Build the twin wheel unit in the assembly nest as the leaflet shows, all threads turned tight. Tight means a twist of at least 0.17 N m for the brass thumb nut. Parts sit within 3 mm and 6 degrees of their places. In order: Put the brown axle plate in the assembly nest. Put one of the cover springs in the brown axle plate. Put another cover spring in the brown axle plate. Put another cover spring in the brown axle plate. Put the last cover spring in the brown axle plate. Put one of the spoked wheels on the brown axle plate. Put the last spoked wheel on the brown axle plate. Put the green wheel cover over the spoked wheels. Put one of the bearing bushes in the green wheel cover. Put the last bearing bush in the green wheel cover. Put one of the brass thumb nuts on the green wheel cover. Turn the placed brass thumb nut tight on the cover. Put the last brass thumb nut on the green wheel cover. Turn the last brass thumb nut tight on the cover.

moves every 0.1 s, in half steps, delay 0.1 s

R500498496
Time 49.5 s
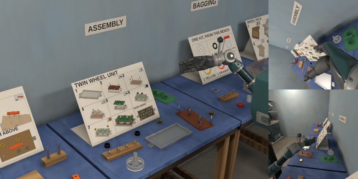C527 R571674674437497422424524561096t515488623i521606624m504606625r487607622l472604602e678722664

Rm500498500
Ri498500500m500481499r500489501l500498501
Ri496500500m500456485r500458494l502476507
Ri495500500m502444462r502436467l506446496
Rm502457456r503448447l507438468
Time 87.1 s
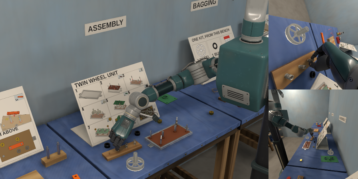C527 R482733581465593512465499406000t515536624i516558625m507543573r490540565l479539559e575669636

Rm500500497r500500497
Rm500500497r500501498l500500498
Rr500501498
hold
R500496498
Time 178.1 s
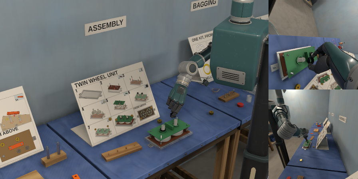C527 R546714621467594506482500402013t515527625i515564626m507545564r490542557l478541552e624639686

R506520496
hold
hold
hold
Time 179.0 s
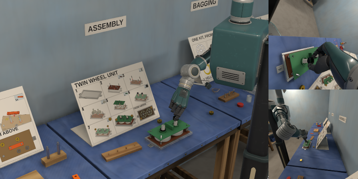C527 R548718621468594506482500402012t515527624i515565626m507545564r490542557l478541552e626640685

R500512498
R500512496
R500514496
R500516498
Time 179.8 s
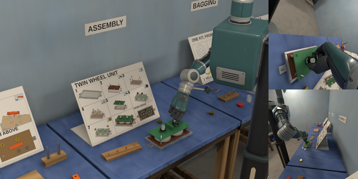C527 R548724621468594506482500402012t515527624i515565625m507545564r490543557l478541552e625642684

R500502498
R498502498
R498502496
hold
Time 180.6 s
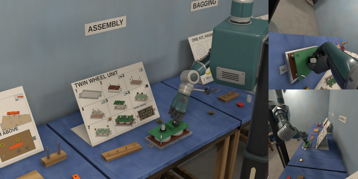C527 R548726621468594506482500402012t515527624i515564625m507545564r490543557l478541552e625643684

hold
Rt500506499i501494499
Rt500502500i500498500
R500500498t500499500i500501500
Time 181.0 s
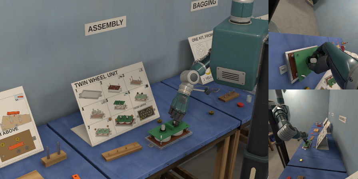C527 R548726621468594506482500402012t515527624i515565626m507545564r490543557l478541552e625643684

Rt500499500i500501500
Rt500498500i500502500
Rt500498500i500503500
Rt500495500i500506500m500500502r500499501l500500501
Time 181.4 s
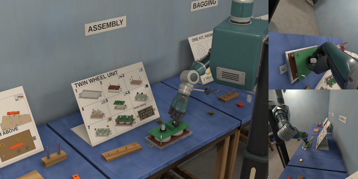C527 R548726621468594506482500402015t515525625i515566626m507545564r490543557l478541552e625643684

Ri500506500m500499505r500498504l500500503
R502500496t500498500m500500506r500500504l500499503
Ri500501500m500500506r500499503l501497504
R500498496t500501500m500500505r500500502l501498503
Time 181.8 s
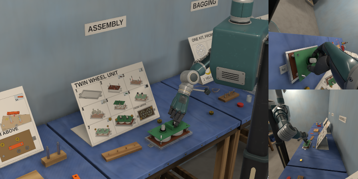C527 R548726621468594506482500402022t515521624i515572626m507544570r490541561l478540555e625643684

R500488498i500499500r500500502l501499503
R500480498r500500502
R502480498r500500502l500500502
R500486498r500500502
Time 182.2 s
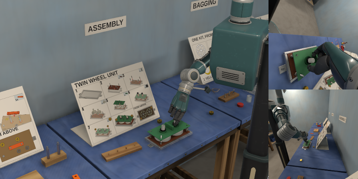C527 R548723621468594506482500402021t515522624i515572626m507544574r490541564l479539558e625642685

R500492496r500500502
hold
Rr500499501
Rt500503500i500496500
Rt500505500i500494500l501500501
Rt500505500i500494500
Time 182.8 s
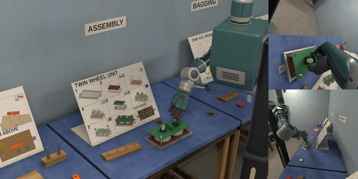C527 R548722621468594506482500402020t515523624i515571626m507544574r490540566l478539559e626641685

Rt500502499i500497499
Rt500506498i500493498m500500499r500500498l500501499
Rt500501500i500498500m500500501r500500499l500501500
Rt500504499i500495499m500500499r500500499l500501499
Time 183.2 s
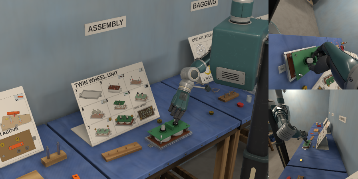C527 R548722621468594506482500402009t515529623i515563624m507544573r490540565l479539559e626641685

Rt500504499i501495499m500500497r500500497l500500497
Rt500499501i500502501m500500501r500500501l500500501
Ri499505501l500500501
Ri499506501m499500502r500500502
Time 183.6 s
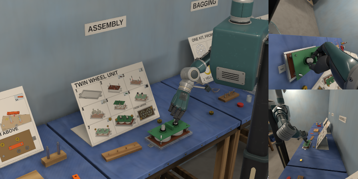C527 R548722621468594506482500402008t515530624i516562625m507544573r490540564l478539558e626641685

Ri500502500r500500501
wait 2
R502502498
R502506498
R502506498
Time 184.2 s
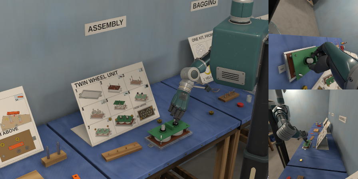C527 R548722621468594506482500402011t515528625i516565625m506544574r490540566l478539559e626641685

R500502498
R498502498
R496502496
R498500494
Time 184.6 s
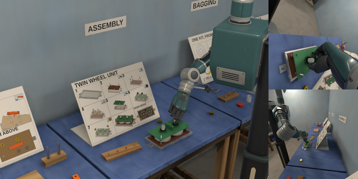C527 R548723622468594506482501402011t515528625i516565625m506544574r490540566l478539559e625642685

R502500494
hold
R504502498
R502502498
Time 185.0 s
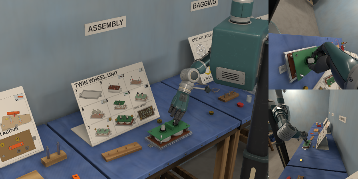C527 R548723621468594506482500402011t515528625i516565625m506544574r490540566l478539559e625642685

R500504498
hold
hold
hold
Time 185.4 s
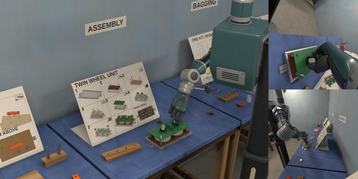C527 R548724622468594506482500402011t515528625i516565625m506544574r490540566l478539559e625642684

Rt500495500i500505500
Rt500493500i500507500
Ri499507500
hold
R500498496i499501500
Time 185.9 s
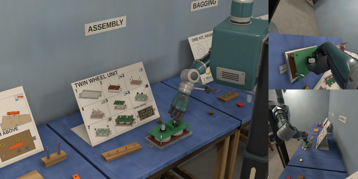C527 R548724622468594506482500402021t515522625i515572625m506544574r490540566l478539559e625642684

hold
R500496498
R500490498e498488506
R500480496
R498468496
